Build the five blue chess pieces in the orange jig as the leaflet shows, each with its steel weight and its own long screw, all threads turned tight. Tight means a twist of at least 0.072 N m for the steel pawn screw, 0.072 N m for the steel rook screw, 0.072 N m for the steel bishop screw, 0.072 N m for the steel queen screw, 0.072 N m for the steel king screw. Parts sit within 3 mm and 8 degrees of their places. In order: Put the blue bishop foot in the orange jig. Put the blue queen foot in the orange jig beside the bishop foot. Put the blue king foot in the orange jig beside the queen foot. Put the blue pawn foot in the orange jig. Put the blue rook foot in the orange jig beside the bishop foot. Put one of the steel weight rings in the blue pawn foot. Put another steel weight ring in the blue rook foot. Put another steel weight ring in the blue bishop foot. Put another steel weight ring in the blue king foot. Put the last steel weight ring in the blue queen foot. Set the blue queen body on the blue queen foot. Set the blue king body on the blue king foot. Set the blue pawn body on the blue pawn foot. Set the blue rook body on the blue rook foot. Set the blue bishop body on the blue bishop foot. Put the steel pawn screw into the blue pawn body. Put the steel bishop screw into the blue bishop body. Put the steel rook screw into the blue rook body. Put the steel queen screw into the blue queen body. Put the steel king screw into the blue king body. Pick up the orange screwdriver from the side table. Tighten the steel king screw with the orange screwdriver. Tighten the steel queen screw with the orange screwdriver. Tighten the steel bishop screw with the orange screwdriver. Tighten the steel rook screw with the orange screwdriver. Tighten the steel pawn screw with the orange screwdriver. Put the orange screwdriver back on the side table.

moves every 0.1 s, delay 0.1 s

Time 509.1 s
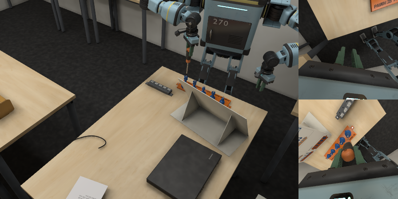C543 R559719589500600500461500592033e498654632 L669758552500600500459500591021e741678559

R500500500499443500500e501501500
R500500500499444500500
R500499500500444500500
R499500500500446500500e500501500
R500501500500463500500
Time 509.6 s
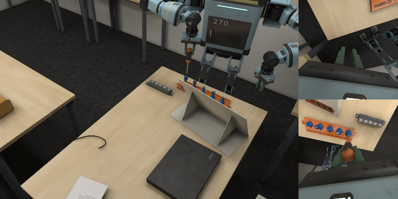C543 R559719589500600500400500509033e497656632 L669758552500600500459500591021e741677559

R500502500500484500500
R500504500
R500506500
R500506500500500500500
hold
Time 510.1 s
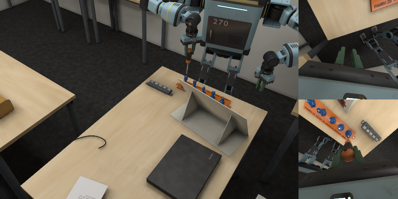C543 R559720589500600500403500475033e497656632 L669758552500600500459500591021e741678559

hold
hold
R499495501
R499486501
R500486500
hold
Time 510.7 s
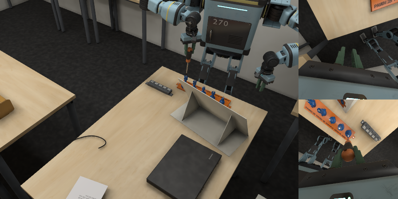C543 R559717589500600500403500474033e497655633 L669758552500600500459500591021e741678559

hold
hold
hold
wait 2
R500505498500499500500
R500510497
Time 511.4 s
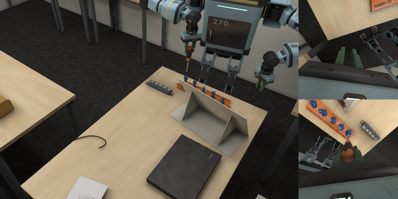C543 R559716589500600500403500475033e497654633 L669758552500600500459500591021e741678559

R500510499
R500507500
R500506500
R500506500
R500504500
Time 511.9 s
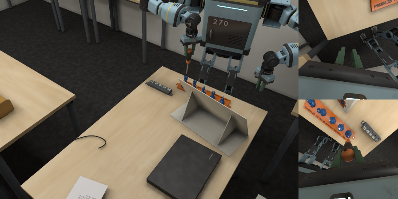C543 R559720588500600500403500474033e497657632 L669758552500600500459500591021e741678559

R500503500500500500500
hold
hold
R500503500500525500500e500498500
R500503500500549500500
R500503500500557500500
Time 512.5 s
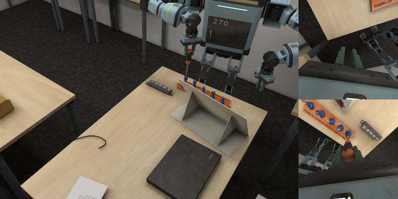C543 R559721588500600500401500489033e498656632 L669758552500600500459500591021e741678559

R500503500500558500500e500500500
R500503500500559500500
R500503500500559500500e500499500
R500503500499559499500
R500503500499559499500e501500500
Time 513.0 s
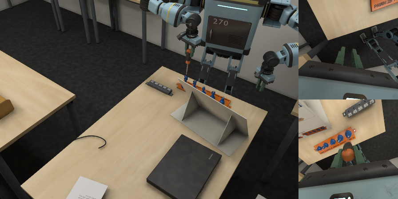C543 R559721588499600500445499583033e498656631 L669758552500600500459500591021e741677559

R500504499500558499500
R500503499500558499500e501500499
R500503500500559500500
R500504500499559500500
R500503500499558499500e500500501
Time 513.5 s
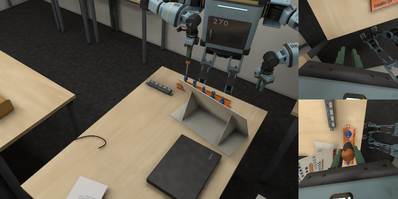C543 R559721588499600500550500586033e498655631 L669758552500600500459500591021e741678559

R499503500499558499500
R499503499500559499500e500499501
R499503499500559499500
R500503500499558500500
R500503500499559500500e500500500
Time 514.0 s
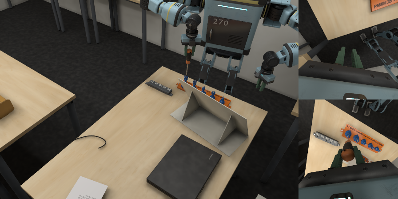C543 R559721588500600500600500494033e498655631 L669758552500600500459500591021e741677559

R499503500499559499500
R499504499499559499500e499499501
R499503499500559499500e500499500
R500503500500554500500
R500499500499530500500
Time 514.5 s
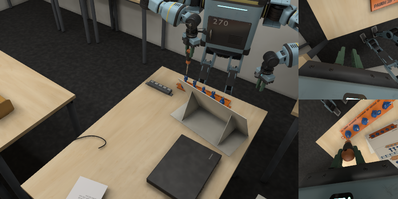C543 R559721588500600501539501408033e498654631 L669758552500600500459500591021e741678559

R500496500499501500500
R500495500500472500500
R500497500500452500500e500498501
R500500500500446500500
R500500500500444500500
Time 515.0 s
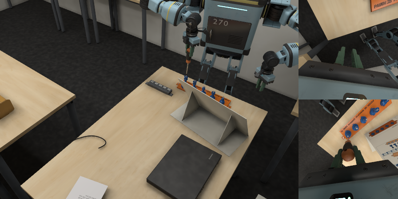C543 R559719588500600500551500414033e498654631 L669758552500600500459500591021e741678559

R500500500500444500500e500501500
R500500500500444500500
R500500500500443501500
R500500500500444501500e501501499
R501500500501444501500
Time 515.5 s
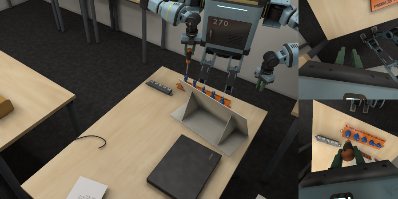C543 R559719588500600499600500504033e498655632 L669758552500600500459500591021e741678559

R500500500501443500500
R500500500500443500500e499501501
R500500500499444500500
R500500500500444501500
R500500500500443501500e500500500
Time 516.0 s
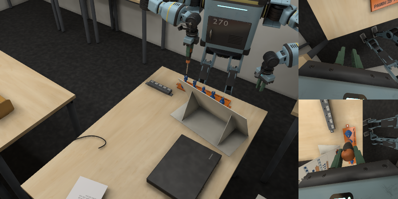C543 R559720588500600500543500590033e498656632 L669758552500600500459500591021e741677559

R500500500500443500500
R500500500500444500500
R500500500500444500500e500501500
R500499500500443500500
R500500500500443501500
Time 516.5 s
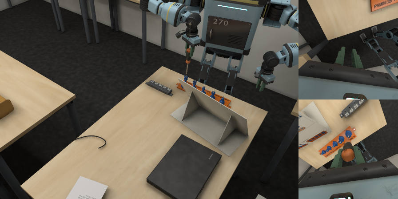C543 R559720588500600500441500581033e498656632 L669758552500600500459500591021e741677559

R500500500500444501500e499500500
R500500500500444500500
R500500500500447500500
R499500500500466500500
R500501501500486500500
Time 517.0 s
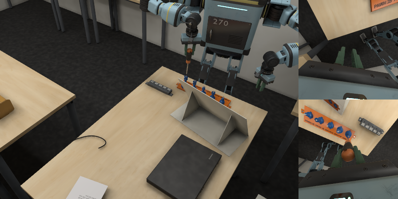C543 R559720588500600500401500488033e497658632 L669758552500600500459500591021e741678559

R500504501500496500500
R500507500
hold
R500503500
hold
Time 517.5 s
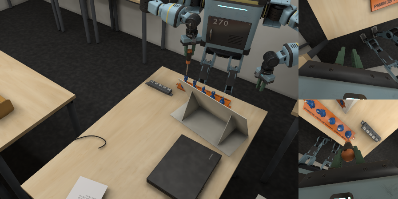C543 R559721588500600500403500475033e497659632 L669758552500600500459500591021e741677559

hold
R500503499500524500500e501498499
R500503499500549500500
R500503500500558499500e500499500
R500503500500558499500
R500503500500559499500
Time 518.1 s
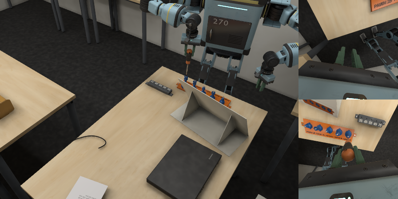C543 R559721588500600500405500532033e498658631 L669758552500600500459500591021e741678559

R500503500500559500500e500500500
R500503500500559500500
R500503499499559499500e500499501
R500503499499559499500
R500503499500559499500
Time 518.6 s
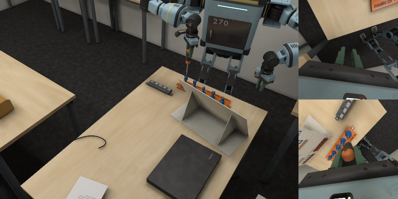C543 R559721588500600500486500599033e498657631 L669758552500600500459500591021e741677559

R500503499500559500500e500500499
R500503499499558500500
R500503499499558500500
R500503499499559499500e500500501
R499503499499559499500
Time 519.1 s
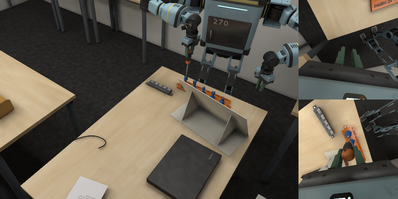C543 R559721588499600501582500557033e498657631 L669758552500600500459500591021e741678559

R499504499499559500500
R500503500499559500500e500499500
R500503500499559500500
R499503499500558499500
R499503499500559499500e500500501
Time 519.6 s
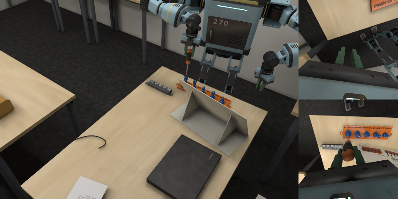C543 R559721588499600500588501452033e498656631 L669758552500600500459500591021e741678559

R500503500499559500500
R500503500499554500500
R500499500499530500500
R499496499499501500500e499496502
R500495499500473500500e500495501
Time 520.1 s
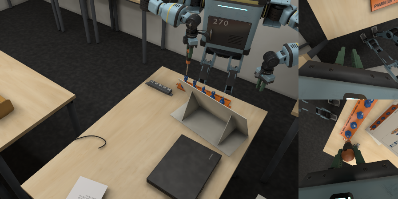C543 R559721588499600500515500401033e498657631 L669758552500600500459500591021e741678559

R500498500500453500500e501499500
R500499500500445500500
R500500500501444500500
R500500500500444500500e500500500
R501500500500444500500
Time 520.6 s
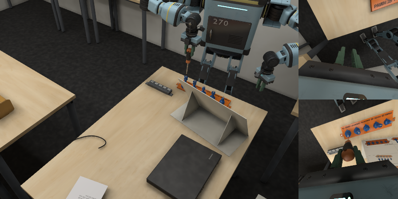C543 R559720588500600500583500444033e498656632 L669758552500600500459500591021e741677559

R501500500500444501500
R500500500500443501500
R500500500500443500500e501500500
R500500500500444500500
R500500500500443500500
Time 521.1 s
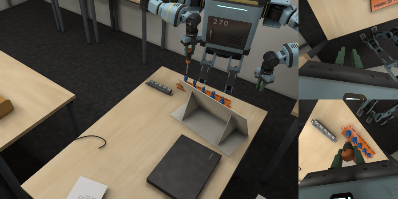C543 R559720588500600500589500546033e498657632 L669758552500600500459500591021e741677559

R500500501500443501500e500500500
R500500500500444501500
R500500500500444500500
R500500500500443500500e500501500
R500500500500443501500
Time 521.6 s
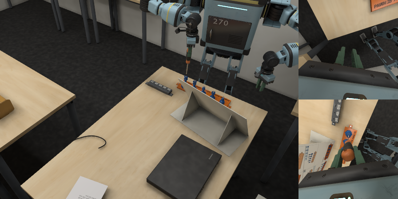C543 R559720588500600500501500600033e497658632 L669758552500600500459500591021e741677559

R500500501500444501500
R500499501500444500500e500500501
R500499500500443500500
R500500500500443500500
R500501500500444500500e500500500
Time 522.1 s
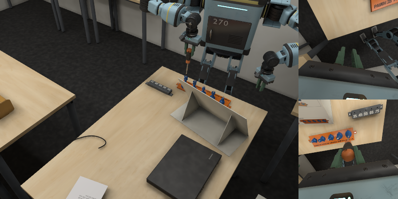C543 R559719588500600500412500547033e497658632 L669758552500600500459500591021e741677559

R499500499500448500500
R500500500500466500500
R500501500500486500500
R500504500500496500500
R500506500
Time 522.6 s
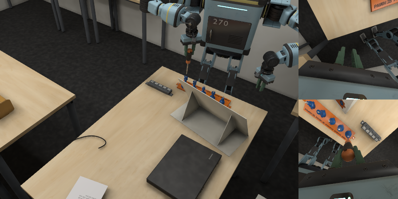C543 R559720588500600500403500475033e497659632 L669758552500600500459500591021e741678559

R500505500
hold
R500503500
hold
R500503500500504500500
R500503500500525500500
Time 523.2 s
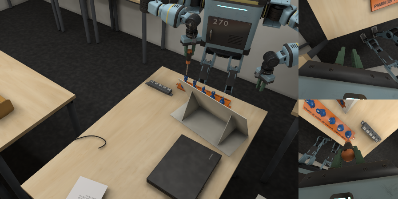C543 R559721588500600500403500474033e497659632 L669758552500600500459500591021e741678559

R500503500500547500500e500500500
R500503500500556500500
R500503500500558499500
R500503500500559499500e500500500
R500503500500559500500
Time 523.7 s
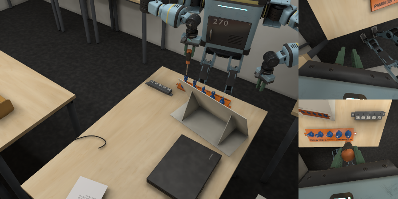C543 R559721588500600500414500552033e497660632 L669758552500600500459500591021e741677559

R501503500500559500500
R500503499499559499500e500500501
R500503499499559499500
R500503499500559499500
R500503499500559499500e500501500
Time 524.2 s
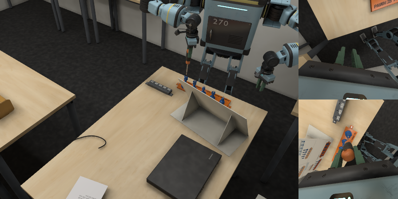C543 R559721588500600500508500600033e497659631 L669758552500600500459500591021e741678559

R500503499499559499500
R500503500499558500500
R500503500500559500500e499500501
R499503500500559499500
R499503500500559499500e500500501
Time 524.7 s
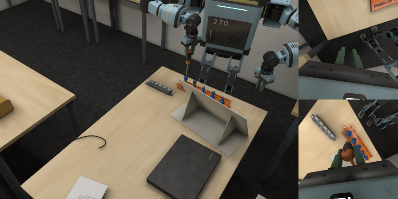C543 R559721588499600500593501537033e498659631 L669758552500600500459500591021e741678559

R500503500500559499500
R500503500500558500500
R500503500500559500500e500500500
R500503500499559499500
R500503500499559499500e499500502
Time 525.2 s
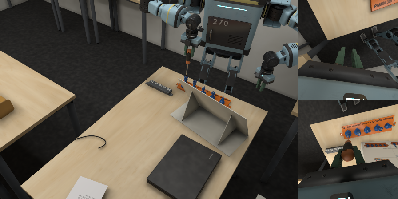C543 R559721588499600500575501434033e498658631 L669758552500600500459500591021e741678559

R500503500499554499500
R500499499500530499500
R500496499500501500500
R500495500499473500500
R500498500500453500500e500498501
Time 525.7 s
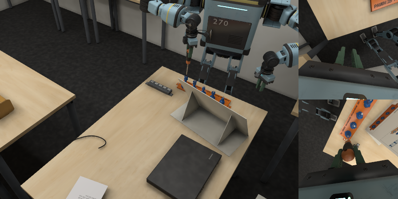C543 R559720588500600500518500402033e497658631 L669758552500600500459500591021e741678559

R500500500500445500500
R500500500500444500500
R500500500500444501500e500500499
R500499500500443501500
R501500500500443500500
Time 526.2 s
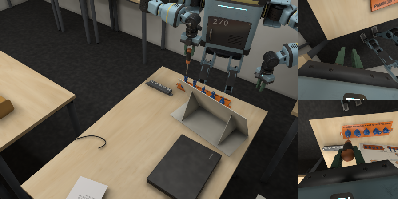C543 R559720588500600500592500462033e497658632 L669758552500600500459500591021e741677559

R501500500500444500500e500500500
R500500500500444501500
R500500500500444501500
R500500500500444500500e501500500
R500500500500443500500
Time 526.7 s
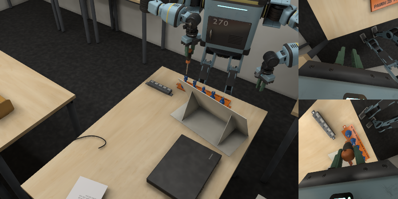C543 R559720588500600500577500564033e497659631 L669758552500600500459500591021e741678559

R500500500500443501500
R500500501500444501500
R500500500500444500500e500499500
R500500500500444500500
R500499500500443500500
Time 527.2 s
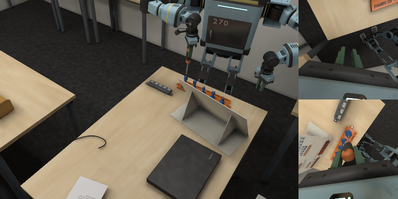C543 R559720588500600500480500598033e497659632 L669758552500600500459500591021e741677559

R500499500500443501500
R499500500500444501500e500499500
R500500500500443500500
R500500500500443500500
R500501501500447500500e500500501
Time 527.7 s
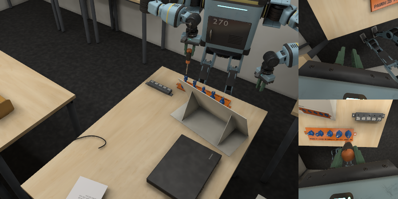C543 R559720588500600500404500528033e497660632 L669758552500600500459500591021e741677559

R500501500500466500500
R500501500500486500500
R500504500
R500506500
hold
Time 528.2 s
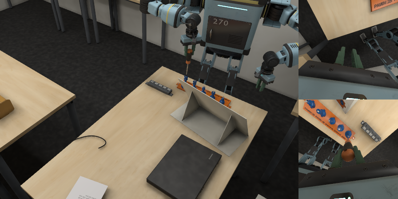C543 R559721588500600500403500475033e497660632 L669758552500600500459500591021e741677559

R500503500
hold
hold
R500503500500522500500
R500503500500545500500
R500503500500553500500e499500500
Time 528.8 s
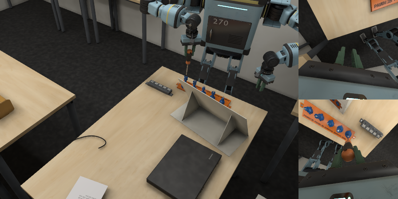C543 R559721588500600500400500497033e497661632 L669758552500600500459500591021e741677559

R500503500500554499500
R500503500499554499500
R500503500500554500500e500500500
R500503499500554500500
R500503499500553499500
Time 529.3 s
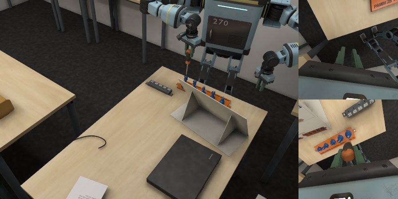C543 R559721588499600500445499584033e497661631 L669758552500600500459500591021e741677559

R500503500499553499500e500500501
R500503500499554499500
R500503499499554499500
R500503499500555499500e500501500
R500503499500554499500
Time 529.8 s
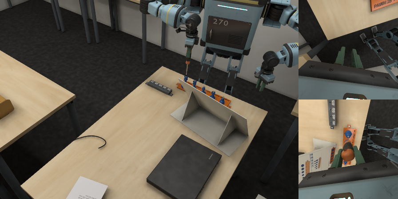C543 R559721588500600500541500591033e497661632 L669758552500600500459500591021e741677559

R500503499499554500500
R500503499499555500500e500501500
R500503499499551499500
R500503499499532499500
hold
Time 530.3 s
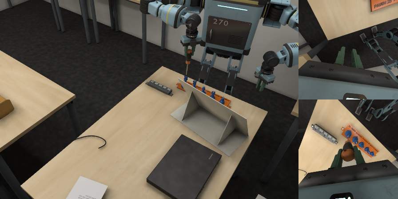C543 R559721588499600500598501521033e497660631 L669758552500600500459500591021e741677559

R500503500
R500503500500502500500
hold
hold
R500498500500490499500
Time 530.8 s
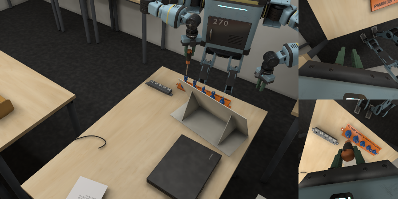C543 R559721588499600500599501517033e497661631 L669758552500600500459500591021e741678559

R500493500500477499500
R500489499500462500500e500493501
R501489499500450501500e502492498
R506494496500444501500e504496493
R510499493500443500500e506500488
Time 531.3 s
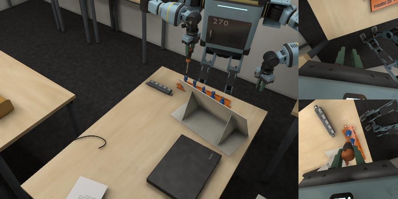C543 R559717587500600500568500573033e497658631 L669758552500600500459500591021e741677559

R512500492500443500500e507501487
R512500492500443500500e508502486
R512499492499443500500e508500487
R512501492500443500500e508502487
R511499492500444500500e509501487
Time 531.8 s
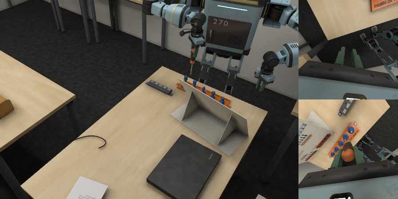C543 R566717583500600500466500594033e501659624 L669758552500600500459500591021e741678559

R511500492500444500500e508501488
R511501492499445500500e508502489
R511499493499449500500
R508499495500461500500
R505500497500475500500
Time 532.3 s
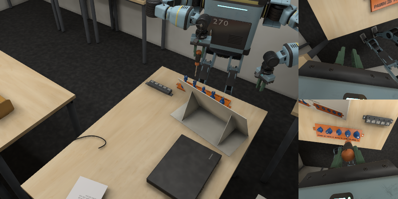C543 R572717579500600500402500521033e506660618 L669758552500600500459500591021e741677559

R502500498500488500500
hold
hold
R500500500500500500500
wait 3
R499506501
R499511502
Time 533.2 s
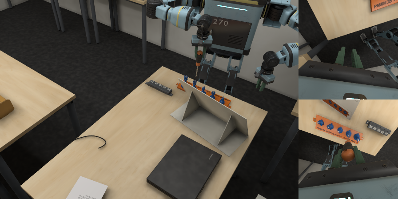C543 R573717578500600500400500505033e507660616 L669758552500600500459500591021e741677559

R499512502
R500510501
R500509500
R500507500
R500504500
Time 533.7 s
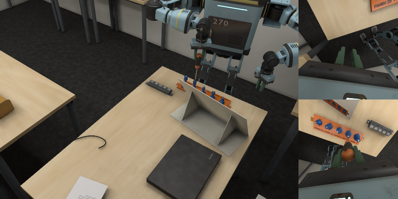C543 R572723579500600500400500505033e507664617 L669758552500600500459500591021e741677559

hold
hold
R500504500500523500500e500499500
R500504500500546500500
R500504500500553500500
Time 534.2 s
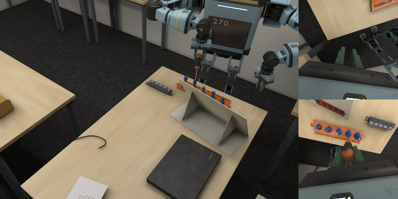C543 R572723579500600500404500529033e507663616 L669758552500600500459500591021e741677559

R500504500500553500500e499502500
R500504500500553499500e500501500
R500504499500554499500e500502500
R500504499501554500500e500502499
R500504499501553500500e500502499
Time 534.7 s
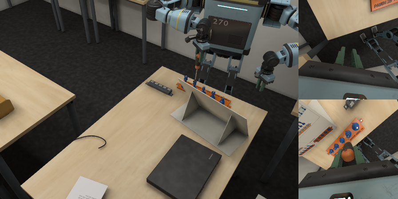C543 R573723578500600500474500596033e507663616 L669758552500600500459500591021e741678559

R499504500500554500500e499503501
R499504500500554499500e499503501
R499504500500554499500e500502501
R499504500500554500500e500502500
R500504500500554500500e500503500
